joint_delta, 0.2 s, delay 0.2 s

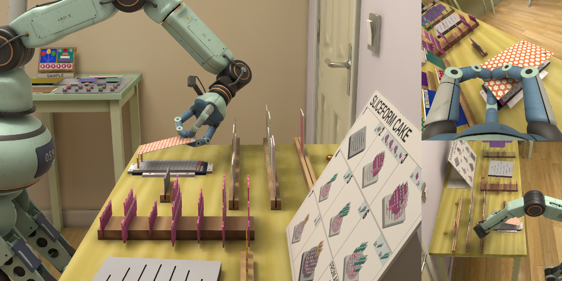R joints 1 54 75 -52 87 -78, 474 -211 83, -43 -78 -45, -41 62 -67, 3, tips 0 -10 133, 9 3 133, -7 4 143. Torso joints 258. Base. Camera 602 -1570 463, -5 96 -27, 100 5 -2

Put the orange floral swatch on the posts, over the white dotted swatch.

R499488534496496524498t500500500i499501500m507496496 B500500500
